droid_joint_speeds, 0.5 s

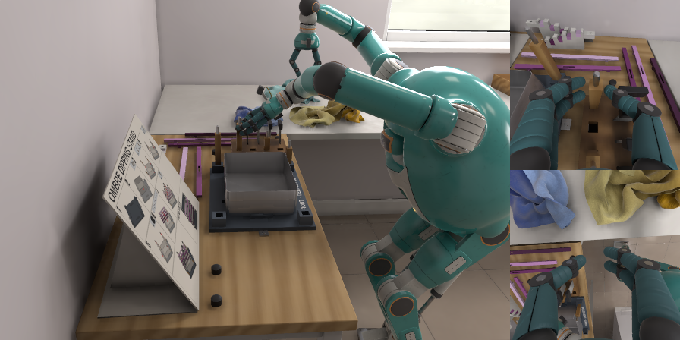R joints 143 118 -84 115 -66 113 32, 353 -428 227, 0 -1 -100, -100 0 0, 26, tips 0 -22 145, 12 21 146, -12 21 146. L joints 139 17 -98 86 -126 80 19, 598 -149 121, 83 0 -56, 0 -100 0, 27, tips 0 22 145, 12 -22 147, -12 -22 147. Torso joints 354. Base. Camera 668 1237 648, -8 -89 -44, -100 7 3

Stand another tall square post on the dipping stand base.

[0.00, 0.00, 0.00, 0.00, 0.00, 0.00, 0.00, 0.80, 0.000, 0.000, 0.000, 0.000, 0.000, 0.000, 0.000, 0.000, 0.000, 0.00, 0.00, 0.00, 0.00, 0.00, 0.00, 0.00, 0.91, 0.000, -0.014, 0.000, 0.000, 0.015, 0.000, 0.000, 0.019, 0.000, 0.000, 0.000, 0.000, 0.000]
